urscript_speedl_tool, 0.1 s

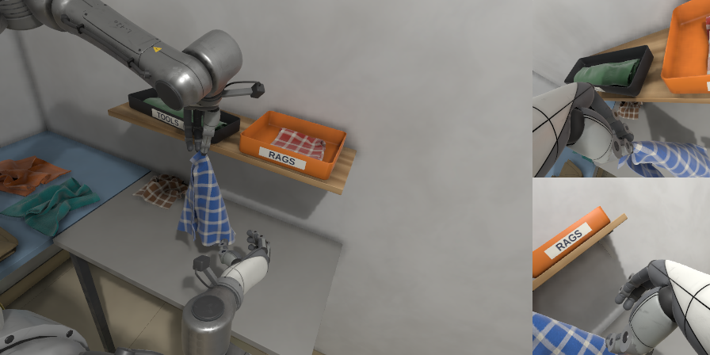R 3 510 476, -31 31 90, 94 -4 34, 44, tips 14 21 134, 25 81 135, 7 81 135, -12 81 131. L -98 343 590, -3 100 -8, 35 -7 -93, 0, tips 17 -40 135, 24 -53 135, 7 -54 136, -12 -52 131. Base. Camera 752, 7 57 82, 99 -13 0

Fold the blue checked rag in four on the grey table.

speedl(in_tool([-0.008, -0.032, 0.010, -0.07, 0.18, 0.07]), a=5) # right
rq_move(146) # right
set_thumb([0.000, 0.000, 0.000]) # right
set_index([0.000, 0.000, 0.000]) # right
set_middle([0.000, 0.000, 0.000]) # right
set_ring([0.000, 0.000, 0.000]) # right
speedl(in_tool([-0.010, -0.006, -0.037, -0.07, 0.00, -0.14]), a=5) # left
rq_move(254) # left
set_thumb([0.000, 0.000, 0.000]) # left
set_index([0.000, 0.000, 0.000]) # left
set_middle([0.000, 0.000, 0.000]) # left
set_ring([0.000, 0.000, 0.000]) # left
set_base([0.000, 0.000, 0.00])
